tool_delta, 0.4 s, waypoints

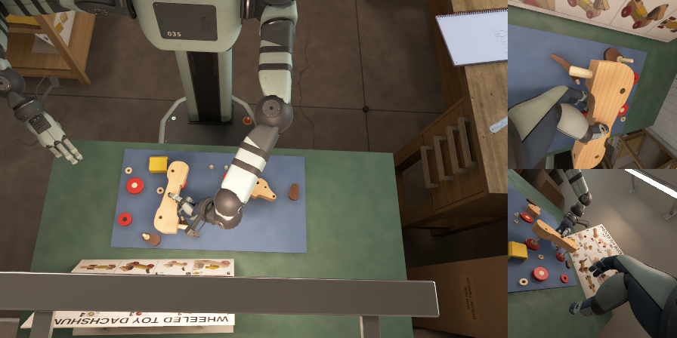R -407 877 338, 22 94 -27, 60 -34 -72, 62, tips 13 2 104, 20 77 105, 5 76 105, -9 34 55. L -162 979 240, -85 12 51, -4 -99 17, 28, tips 12 -18 104, 20 -58 106, 5 -57 105, -8 -36 47. Base. Camera 1065, 6 95 32, 100 -6 0

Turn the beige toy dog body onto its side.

R500500500500500500501t500500500i500500500m500500500r500500500 L501495500503499499485t499482495i499510498m500507497r500500500 B500500500
